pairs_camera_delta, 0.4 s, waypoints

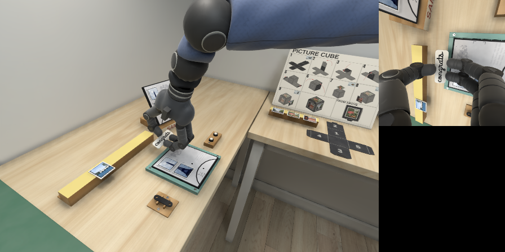R -77 39 606, -30 66 69, 82 55 -17, 19, tips 0 -23 158, 15 18 160, -15 18 160. Base. Camera 415, 7 -85 -52

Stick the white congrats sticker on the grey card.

position x=+43 y=+13 z=-1 rotation rx=-9.4 ry=+4.3 rz=-8.1 grip=-15 thumb thumb_x=+0 thumb_y=+4 thumb_z=-2 index index_x=+0 index_y=-4 index_z=-2 middle middle_x=+0 middle_y=-4 middle_z=-2 | base forward=+0 left=+0 turn_left=+0.0
